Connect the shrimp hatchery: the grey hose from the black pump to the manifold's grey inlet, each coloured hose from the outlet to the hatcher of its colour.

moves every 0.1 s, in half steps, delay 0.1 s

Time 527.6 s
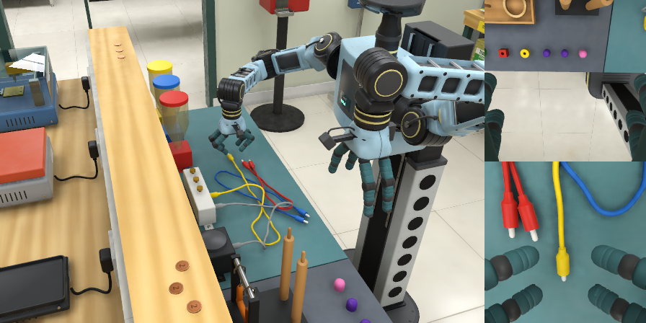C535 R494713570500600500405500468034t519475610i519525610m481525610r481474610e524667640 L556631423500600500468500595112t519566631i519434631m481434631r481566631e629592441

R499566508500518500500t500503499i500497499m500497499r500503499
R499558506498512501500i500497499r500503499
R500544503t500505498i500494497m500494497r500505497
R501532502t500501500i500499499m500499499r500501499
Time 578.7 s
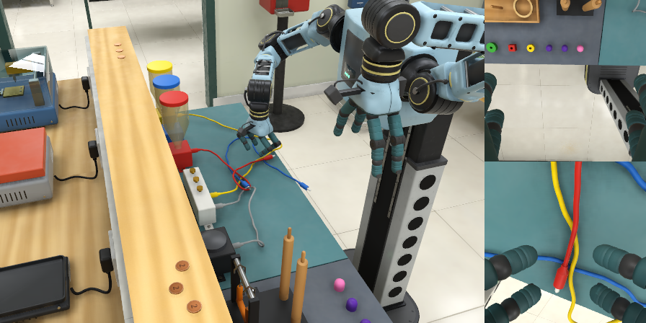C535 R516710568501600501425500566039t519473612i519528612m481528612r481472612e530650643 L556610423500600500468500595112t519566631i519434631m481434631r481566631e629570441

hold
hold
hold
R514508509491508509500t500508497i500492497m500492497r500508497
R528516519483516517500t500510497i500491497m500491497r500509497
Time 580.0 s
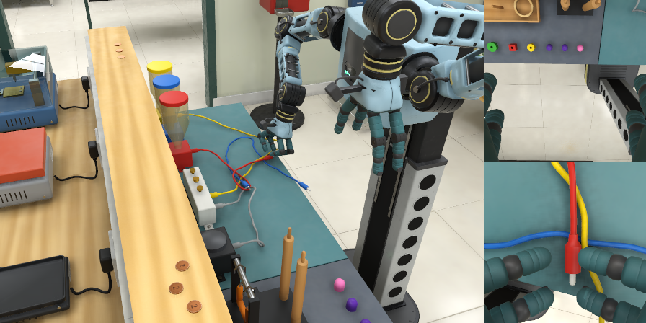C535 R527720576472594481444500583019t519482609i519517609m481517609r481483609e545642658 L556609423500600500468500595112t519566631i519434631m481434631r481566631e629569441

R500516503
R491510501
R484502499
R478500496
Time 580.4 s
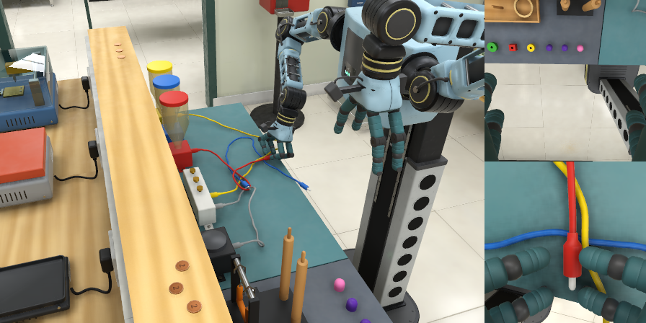C535 R526723576472594480444501583019t519482609i519517609m481517609r481482609e545643658 L556609423500600500468500595112t519566631i519434631m481434631r481566631e629569441

R473498493
R470498489
R473498487
R479500488
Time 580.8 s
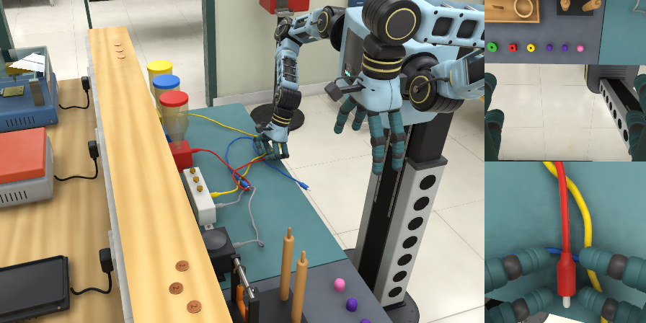C535 R522723574472594480444501583019t519482609i519517609m481517609r481482609e544644657 L556609423500600500468500595112t519566631i519434631m481434631r481566631e629569441

R487500492
hold
hold
hold
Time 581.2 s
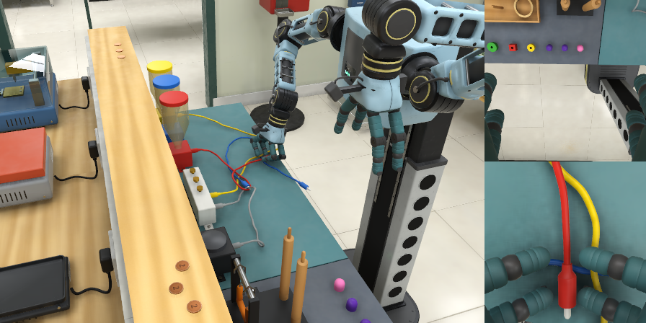C535 R520723573472594480444501583019t519482609i519517609m481518609r481482609e544645656 L556609423500600500468500595112t519566631i519434631m481434631r481566631e629569441

hold
hold
R500498500m500501501
R499498498
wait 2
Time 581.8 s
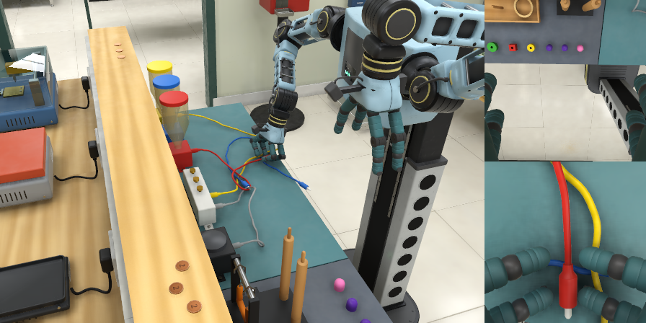C535 R520722573472594480444501583019t519482609i519517609m481518609r481482609e543645656 L556609423500600500468500595112t519566631i519434631m481434631r481566631e629569441

hold
hold
R498504501507498490500
R497506500516496478500
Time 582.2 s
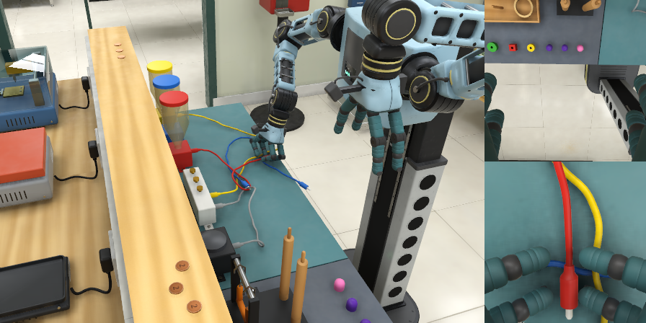C535 R520723573473594481444501583019t519482609i519517609m481518610r481482609e543645655 L556609423500600500468500595112t519566631i519434631m481434631r481566631e629569441

R496508498524496468500
R495510496526494464500m500500499
R498512497526494464500e462530454
R498512497523494466500
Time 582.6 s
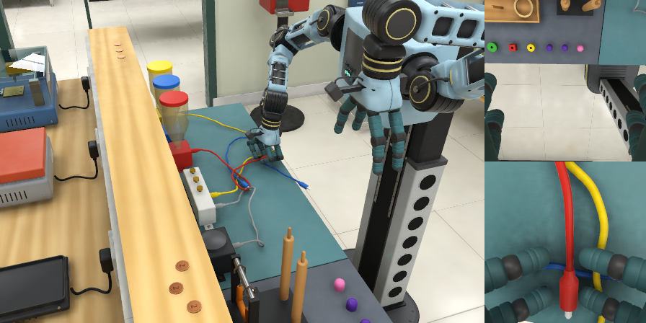C535 R519724573492599494441500581019t519482609i519518609m481518608r481482609e539650650 L556609423500600500468500595112t519566631i519434631m481434631r481566631e629569441

R499510498515496477500
Rm500501501
hold
Ri500501501
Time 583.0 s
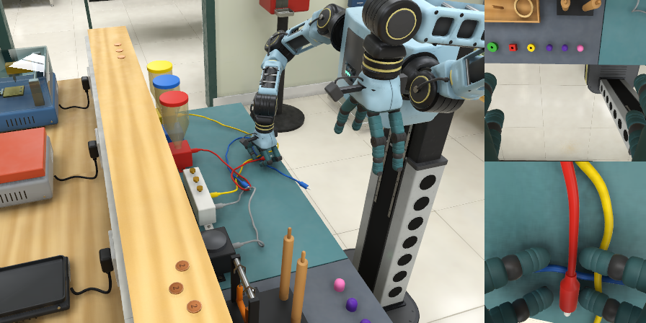C535 R520725573499600499440500580019t519482609i519517608m481518608r481482609e536652646 L556609423500600500468500595112t519566631i519434631m481434631r481566631e629569441

Rm500500502
Rr500499501
hold
Rt500505500i500496501m500495501r500504501
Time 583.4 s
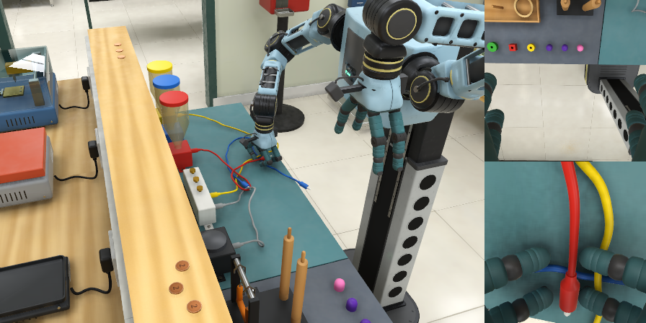C535 R520725573500600500440500580019t519482609i519518608m481518609r481482609e536652646 L556609423500600500468500595112t519566631i519434631m481434631r481566631e629569441

Rr500505500
Rt500505500i500496501m500495500
Rt500505500i500495500m500495500r500505500
Rt500505500i500495500m500501500r500499500
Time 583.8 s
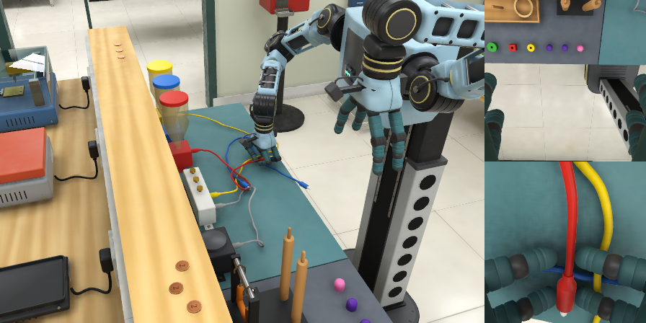C535 R519725573500600500440500580009t519488609i519513609m481514609r481486609e536652646 L556609423500600500468500595112t519566631i519434631m481434631r481566631e629569441

Rt500505500i500495500m500501500r500499500
Rt500505500i500495500
Rt500505500i500495500
Rt500503497i500495496m500495497r500505497
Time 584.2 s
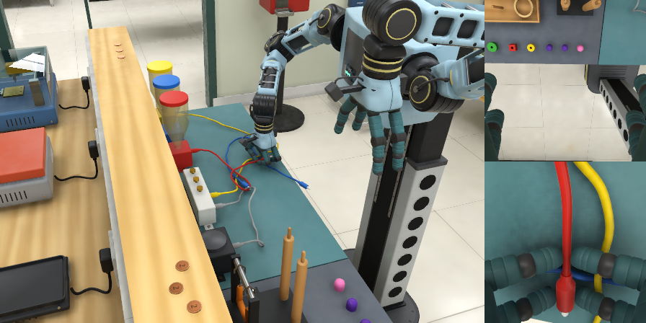C535 R519725573499600499440500580003t519492610i519511610m481515609r481485609e536652646 L556609423500600500468500595112t519566631i519434631m481434631r481566631e629569441

Rt500509491i500485487m500485489r500515489
Rt500515485i500478477m500478480r500522480
Rt500516484i500476475m500478479r500522478
R503500500t500516485i500477476m500479480
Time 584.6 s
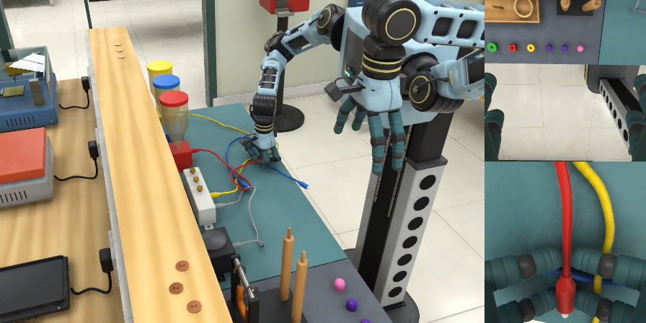C535 R519725573500600499440500580002t519492608i519510608m481512607r481488608e536652646 L556609423500600500468500595112t519566631i519434631m481434631r481566631e629569441

R503490500i500477477r500521479
R503474500
R500450500500496500500
R498432497500490500500
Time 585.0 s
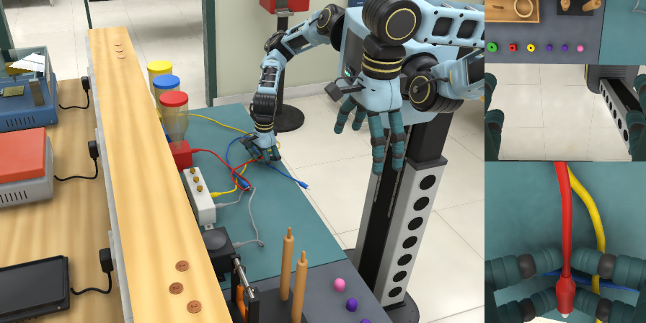C535 R519722573500600499440500580002t519492608i519510608m481512607r481488608e535651646 L556609423500600500468500595112t519566631i519434631m481434631r481566631e629569441

R492424486500468500500
R486428473500442500500
R479448461502418499500
R476470453502404499500
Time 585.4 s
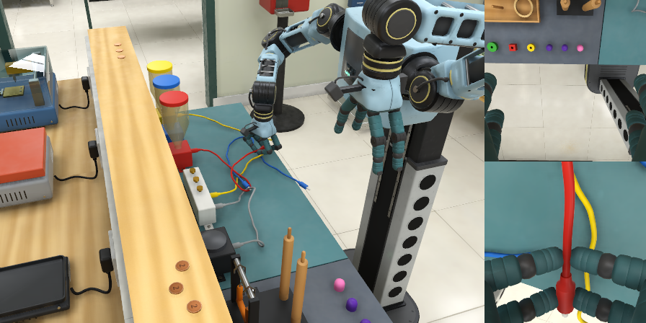C535 R517711569500600499423500563002t519492608i519510608m481512607r481488608e532649645 L556609424500600500468500595112t519566631i519434631m481434631r481566631e629569441

R475486452501396502500
R475494452500392500500
R476496456501390502500
R474498457500390500500e464494457
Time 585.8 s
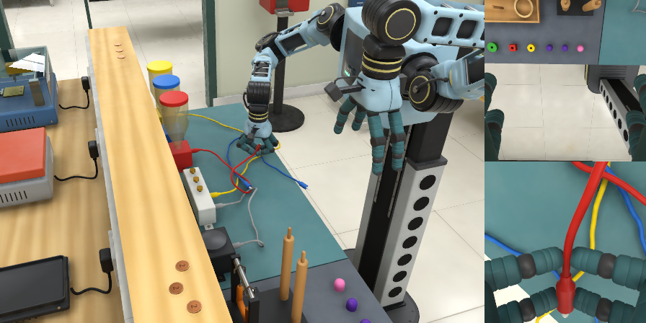C535 R513710562500600500401500513002t519492608i519510608m481512607r481488608e526651637 L556609423500600500468500595112t519566631i519434631m481434631r481566631e629569441

R475498459498390501500
R475500462498390501500
R473500465498390501500
R472500468500390500500
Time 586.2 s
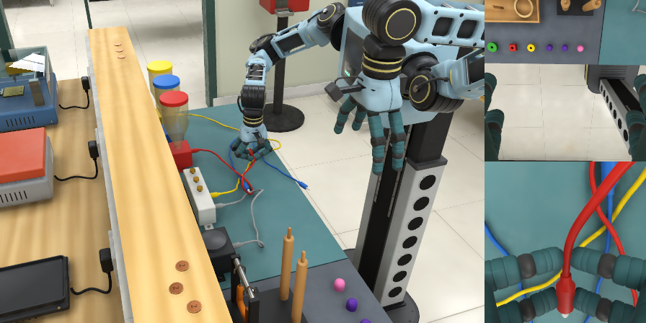C535 R509710555500600500410500455002t519492608i519510608m481512607r481488608e521649631 L556609423500600500468500595112t519566631i519434631m481434631r481566631e629569441

R471498469500390500500
R469498471500390500500
R467498472500390503500
R464498474500390503500
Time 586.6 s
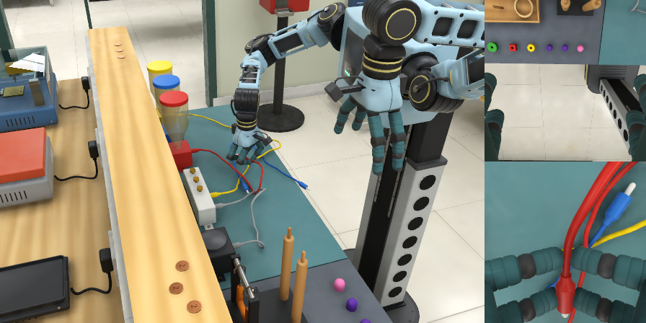C535 R504710550500600500457500410002t519492608i519510608m481512607r481488608e517648626 L556609423500600500468500595112t519566631i519434631m481434631r481566631e629569441

R462500475500390503500
R458504476500392500500e475480466
R451518476500400500500
R446532477500414500500
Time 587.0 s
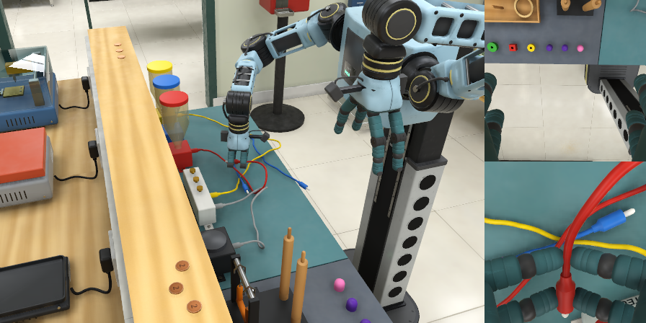C535 R498711546500600500505500400002t519492608i519510608m481512607r481488608e514645621 L556609423500600500468500595112t519566631i519434631m481434631r481566631e629569441

R450544479498440501500
R462544485500464503500
R475534493500484503500
hold
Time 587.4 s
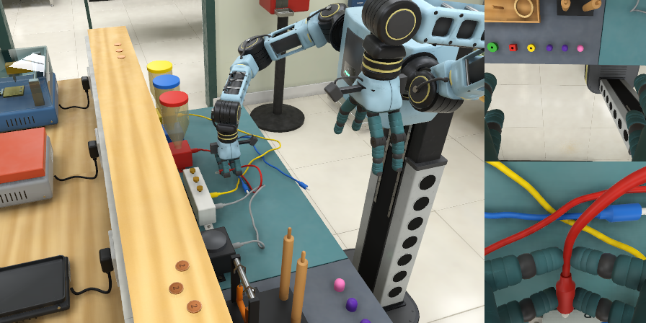C535 R491717543500600500531500405002t519492608i519510608m481512607r481488608e513646615 L556609423500600500468500595112t519566631i519434631m481434631r481566631e629569441

hold
hold
hold
R482500496498498504500
R464500491497496507500
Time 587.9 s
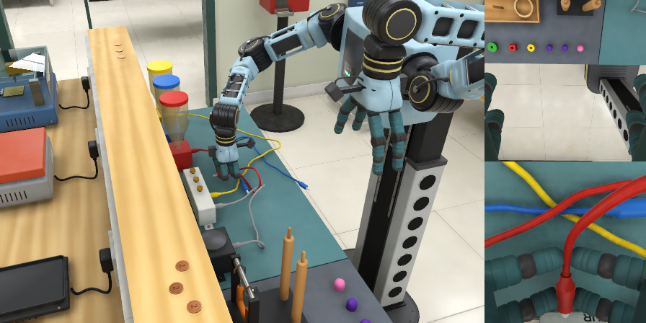C535 R490718543500600500532500405002t519492608i519510608m481512607r481488608e513646615 L556609423500600500468500595112t519566631i519434631m481434631r481566631e629569441

R456500487
R460500489
R467498492
R473498493
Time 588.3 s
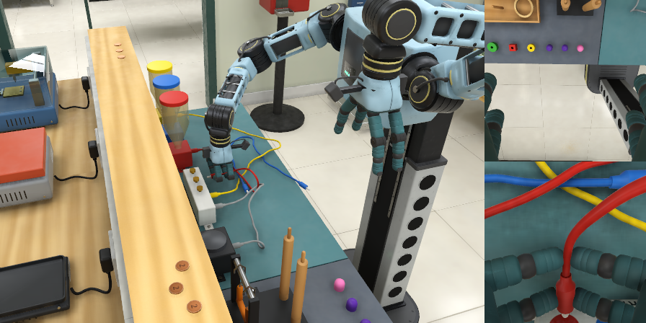C535 R484718541497600499533500406002t519492608i519510608m481512607r481488608e512646611 L556609423500600500468500595112t519566631i519434631m481434631r481566631e629569441

R475498493
R478498494
R478498494
R475498493
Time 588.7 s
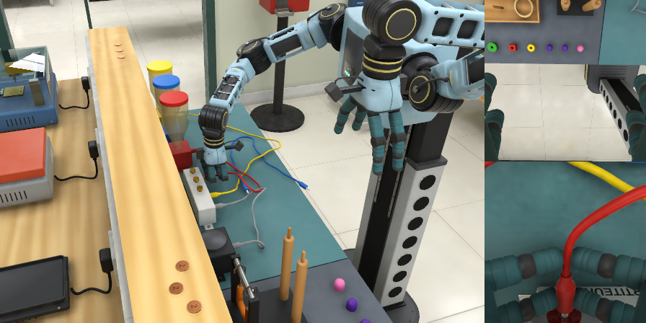C535 R480718540497600499533500406002t519492608i519510608m481512607r481488608e512646609 L556609423500600500468500595112t519566631i519434631m481434631r481566631e629569441

R473498493
R473498493
R475498493
hold
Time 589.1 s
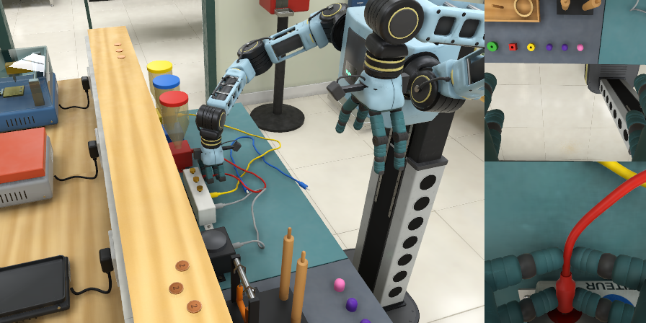C535 R478718540497600499533500406002t519492608i519510608m481512607r481488608e512646607 L557609424500600500468500595112t519566631i519434631m481434631r481566631e629569441

hold
hold
hold
R493498497
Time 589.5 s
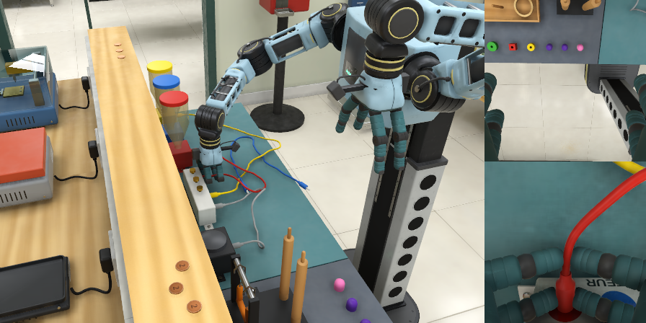C535 R478718540496600499533500406002t519492608i519510608m481512607r481488608e511646607 L557609424500600500468500595112t519566631i519434631m481434631r481566631e629569441

R500498500
R506498501
R507498503
R507498503
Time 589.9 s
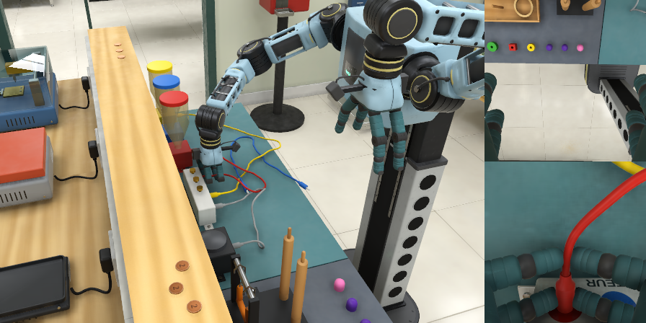C535 R478719540496600498533500406002t519492608i519510608m481512607r481488608e511646608 L556609423500600500468500595112t519566631i519434631m481434631r481566631e629569441

hold
hold
hold
R506498501
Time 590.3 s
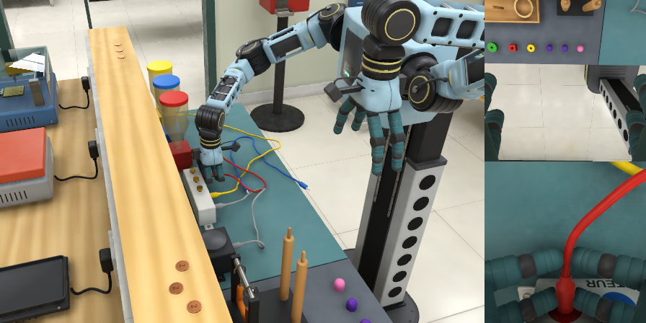C535 R478718540497600499533500406002t519492608i519510608m481512607r481488608e511646608 L556609423500600500468500595112t519566631i519434631m481434631r481566631e629569441

Rt500509492i500484486m500486488r500515487
Rt500493500i500501498m500501500r500499499
Rt500482503i500515503m500514504r500486504
Rt500480504i500519504m500517505r500484504
Ri500518504m500516504r500484504
Rt500494501i500509502m500507502r500493502
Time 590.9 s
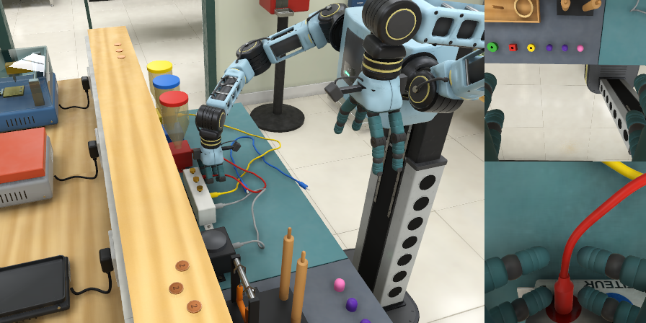C535 R479718540497600499533500406032t519475611i519523611m481524611r481476611e512646608 L556609423500600500468500595112t519566631i519434631m481434631r481566631e629569441

Rt500499500i500502500r500498500
hold
hold
R502494503
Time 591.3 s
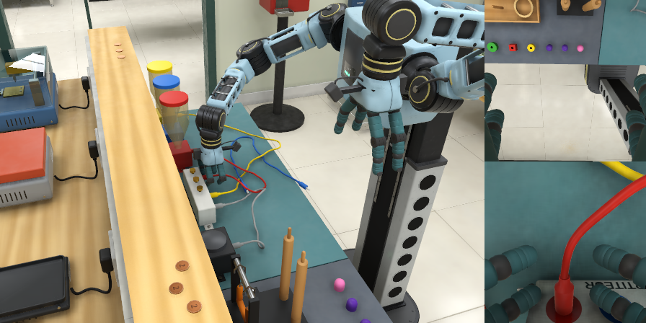C535 R479718540497600499533500406039t519473612i519527612m481528612r481473612e512646608 L556609423500600500468500595112t519566631i519434631m481434631r481566631e629569441

R505480504
R511460505500498500500
R523440508500482500500
R536428509500460500500e489466530
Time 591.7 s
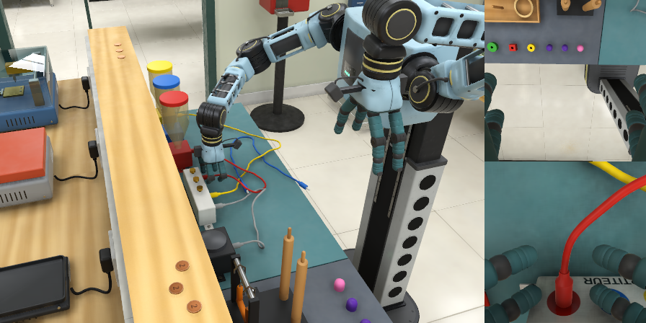C535 R480714540497600499535500406038t519473612i519527612m481528612r481473612e511645610 L556609423500600500468500595112t519566631i519434631m481434631r481566631e629569441

R546434509502436499500
R553452509502416499500
R555470507503404498500
R555484505503398498500
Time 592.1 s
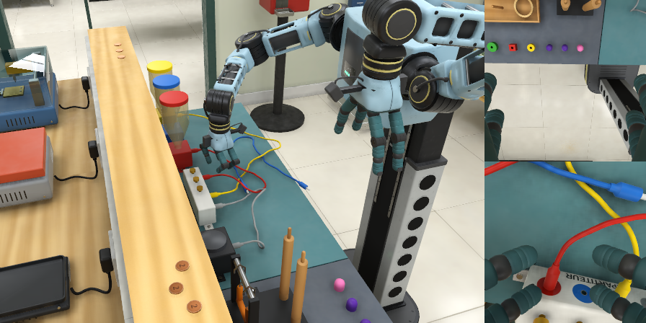C535 R487705541497600498568500426038t519473612i519527612m481528612r481473612e510640615 L556609423500600500468500595112t519566631i519434631m481434631r481566631e629569441

R553494501503396498500
R552504500503396498500
R550510498502396499500
R549514496502398499500
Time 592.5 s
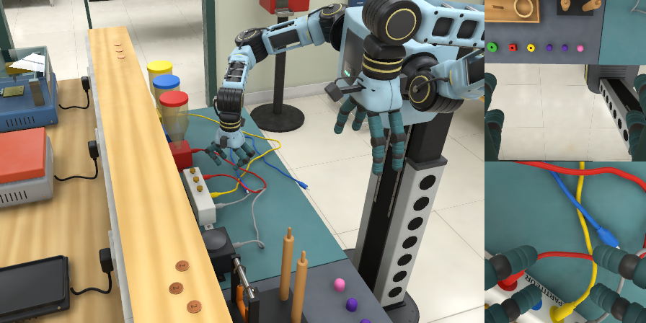C535 R495705541499600499596501473038t519473612i519527612m481528612r481473612e510639616 L556609423500600500468500595112t519566631i519434631m481434631r481566631e629569441

R545516494502404499500
R541516495502414499500
R534514495502430499500
R526512496500448500500e496494491
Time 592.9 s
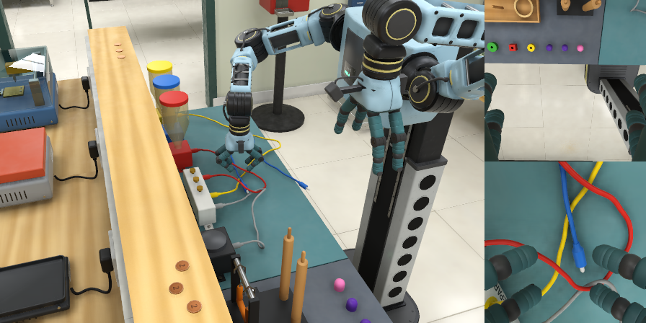C535 R502708540500600500598500521038t519473612i519527612m481528612r481473612e510639615 L556609423500600500468500595112t519566631i519434631m481434631r481566631e629569441

R516506498500466500500e496494491
hold
hold
hold
